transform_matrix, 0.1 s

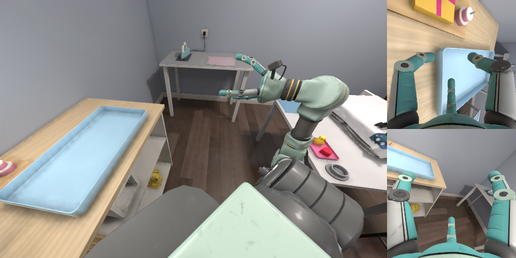R 345 -427 299, 94 31 -13, 31 -95 2, 142, tips 0 -82 147, 71 41 147, -71 41 147. L 555 364 116, 68 -21 -70, 72 -1 69, 72, tips 0 44 147, 38 -22 147, -38 -22 147. Base. Head -38 44. Camera 91 -51 494, 57 -45 -69, -62 -79 0
right matrix: 0.114 0.312 0.943 0.345 0.054 -0.950 0.308 -0.427 0.992 0.016 -0.126 0.299; gripper: 0.142; thumb: 0.000 -0.082 0.147; index: 0.071 0.041 0.147; middle: -0.071 0.041 0.147
left matrix: 0.154 0.719 0.678 0.555 0.977 -0.008 -0.213 0.364 -0.148 0.695 -0.704 0.116; gripper: 0.072; thumb: 0.000 0.044 0.147; index: 0.038 -0.022 0.147; middle: -0.038 -0.022 0.147
base: 0.000 0.000 0.000
head: -0.666 0.761

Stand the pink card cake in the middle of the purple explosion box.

right matrix: 0.113 0.312 0.943 0.344 0.053 -0.950 0.308 -0.427 0.992 0.015 -0.124 0.299
left matrix: 0.154 0.718 0.678 0.554 0.977 -0.007 -0.214 0.364 -0.149 0.696 -0.703 0.117; thumb: 0.000 0.043 0.147; index: 0.038 -0.022 0.146
base: 0.021 -0.002 -0.062
